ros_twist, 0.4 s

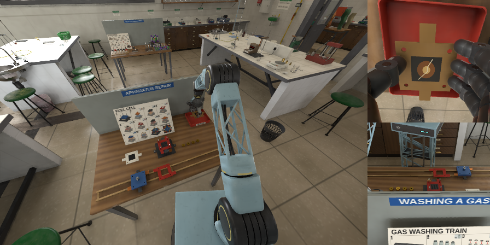R 871 56 874, 1 0 -100, 95 32 1, 63, tips 0 -44 176, 30 42 178, 0 42 178, -30 42 178. Camera 21 200 1643, 69 -2 -73, -3 -100 0

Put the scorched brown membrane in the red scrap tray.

twist: {linear: {x: 0.006, y: -0.005, z: -0.007}, angular: {x: 0.00, y: 0.00, z: 0.00}}
gripper: {position: 0.048}
thumb: {thumb_x: 0.000, thumb_y: 0.000, thumb_z: 0.000}
index: {index_x: 0.000, index_y: 0.000, index_z: 0.000}
middle: {middle_x: 0.000, middle_y: 0.000, middle_z: 0.000}
ring: {ring_x: 0.000, ring_y: 0.000, ring_z: 0.000}
